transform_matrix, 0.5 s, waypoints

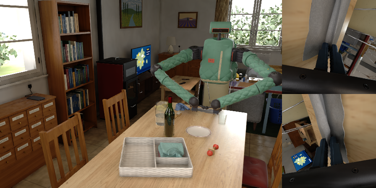R 543 -87 21, -82 -4 -57, 57 3 -82, 7. L 535 99 20, -82 -4 -58, -57 -3 82, 6. Base. Camera 2655 320 811, -87 -40 -30, -42 91 0
right matrix: -0.047 0.571 -0.820 0.543 0.999 0.032 -0.035 -0.087 0.006 -0.821 -0.572 0.021; gripper: 0.007
left matrix: 0.048 -0.575 -0.817 0.535 -0.999 -0.027 -0.040 0.099 0.000 0.818 -0.575 0.020; gripper: 0.006
base: 0.000 0.000 0.000

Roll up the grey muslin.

right matrix: -0.047 0.596 -0.802 0.546 0.999 0.029 -0.038 -0.087 0.001 -0.803 -0.596 0.028; gripper: 0.022
left matrix: 0.048 -0.589 -0.807 0.539 -0.999 -0.028 -0.039 0.099 0.000 0.808 -0.589 0.027; gripper: 0.022
